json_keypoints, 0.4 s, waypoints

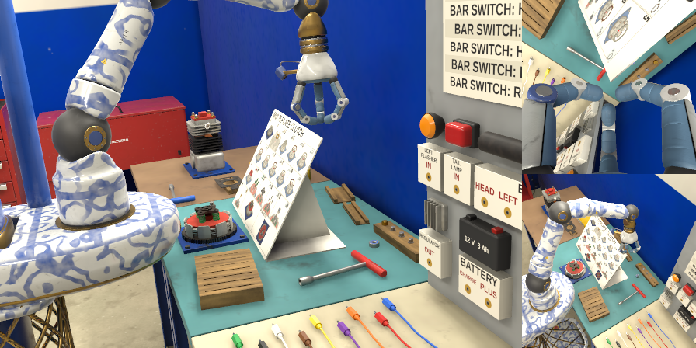R 550 -32 1097, -1 -11 -99, 99 14 -2, 18, tips 0 -17 133, 15 9 133, -15 8 132. Base. Camera 104 -1188 1355, 24 93 -28, 96 -28 -9
{"arm": {"points": [551.1, -19.7, 1216.1, 531.4, -35.1, 1097.2, 569.0, -29.6, 1096.3], "thumb": [0.0, -17.0, 132.7], "index": [14.6, 8.7, 132.8], "middle": [-15.0, 8.2, 132.4]}, "base": [0.0, 0.0, 0.000]}

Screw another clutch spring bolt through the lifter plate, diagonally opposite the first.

{"arm": {"points": [612.6, -70.2, 1176.5, 604.5, -94.7, 1057.7, 634.6, -71.9, 1057.0], "thumb": [0.0, -16.6, 132.6], "index": [14.7, 8.7, 132.7], "middle": [-15.1, 8.2, 132.3]}, "base": [0.1, 0.1, 0.000]}
